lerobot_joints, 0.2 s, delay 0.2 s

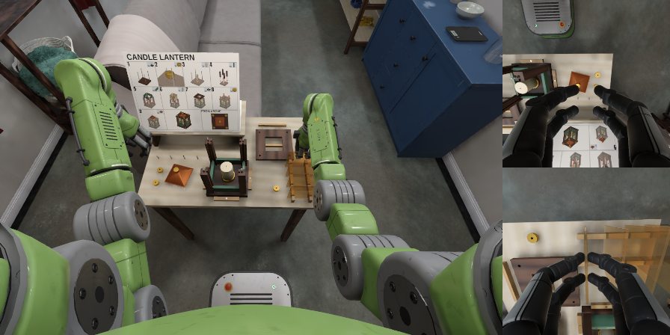R joints 1 21 27 47 141 117 -39, 599 -207 912, 0 0 -100, -100 2 0, 1, tips 19 -8 148, 18 9 147, -18 9 148, -18 -9 147. L joints 20 -10 91 33 118 151 5, 493 348 1098, 0 0 -100, 5 100 0, 21, tips 18 19 147, 18 -18 146, -18 -19 147, -18 19 147. Torso joints 829. Base. Camera 101 0 1659, 50 0 -87, 0 -100 0
{"right_j1.pos": 1.0, "right_j2.pos": 21.0, "right_j3.pos": 27.4, "right_j4.pos": 46.8, "right_j5.pos": 140.7, "right_j6.pos": 117.1, "right_j7.pos": -39.4, "right_grip.pos": 1, "right_thumb_x.pos": 18.5, "right_thumb_y.pos": -8.3, "right_thumb_z.pos": 147.6, "right_index_x.pos": 18.4, "right_index_y.pos": 8.9, "right_index_z.pos": 147.5, "right_middle_x.pos": -18.4, "right_middle_y.pos": 8.8, "right_middle_z.pos": 147.7, "right_ring_x.pos": -18.4, "right_ring_y.pos": -8.7, "right_ring_z.pos": 147.2, "left_j1.pos": 20.0, "left_j2.pos": -10.1, "left_j3.pos": 91.5, "left_j4.pos": 32.6, "left_j5.pos": 117.5, "left_j6.pos": 150.5, "left_j7.pos": 4.7, "left_grip.pos": 17, "left_thumb_x.pos": 18.4, "left_thumb_y.pos": 18.8, "left_thumb_z.pos": 146.8, "left_index_x.pos": 18.4, "left_index_y.pos": -18.5, "left_index_z.pos": 146.1, "left_middle_x.pos": -18.4, "left_middle_y.pos": -19.4, "left_middle_z.pos": 147.0, "left_ring_x.pos": -18.4, "left_ring_y.pos": 18.7, "left_ring_z.pos": 146.6, "t1.pos": 828.5, "forward.pos": 0.0, "left.pos": 0.0, "turn_left.pos": 0.0}

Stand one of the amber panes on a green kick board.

{"right_j1.pos": 1.1, "right_j2.pos": 19.6, "right_j3.pos": 31.0, "right_j4.pos": 47.8, "right_j5.pos": 138.0, "right_j6.pos": 121.9, "right_j7.pos": -42.2, "right_grip.pos": 0, "right_thumb_x.pos": 18.5, "right_thumb_y.pos": 6.9, "right_thumb_z.pos": 140.0, "right_index_x.pos": 18.4, "right_index_y.pos": -11.5, "right_index_z.pos": 136.9, "right_middle_x.pos": -18.4, "right_middle_y.pos": -13.0, "right_middle_z.pos": 136.2, "right_ring_x.pos": -18.4, "right_ring_y.pos": 11.3, "right_ring_z.pos": 136.6, "left_j1.pos": 20.0, "left_j2.pos": -10.2, "left_j3.pos": 91.6, "left_j4.pos": 32.7, "left_j5.pos": 117.5, "left_j6.pos": 150.5, "left_j7.pos": 4.7, "left_grip.pos": 17, "left_thumb_x.pos": 18.4, "left_thumb_y.pos": 19.1, "left_thumb_z.pos": 146.0, "left_index_x.pos": 18.4, "left_index_y.pos": -18.4, "left_index_z.pos": 146.2, "left_middle_x.pos": -18.4, "left_middle_y.pos": -19.3, "left_middle_z.pos": 147.0, "left_ring_x.pos": -18.4, "left_ring_y.pos": 18.9, "left_ring_z.pos": 147.2, "t1.pos": 828.5, "forward.pos": 0.0, "left.pos": 0.0, "turn_left.pos": 0.0}
